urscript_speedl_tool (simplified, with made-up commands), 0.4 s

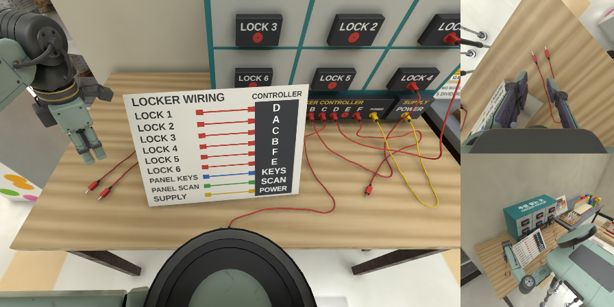R -328 392 307, -13 99 -8, -65 -2 76, 36. Base. Head 0 53. Camera 562, 0 80 60, 100 0 0

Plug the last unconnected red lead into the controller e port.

speedl(in_tool([0.059, 0.080, 0.224, 0.19, 0.18, -0.65]), a=5)
rq_move(178)
set_base([0.000, 0.000, 0.000])
set_head([0.00, 0.00])
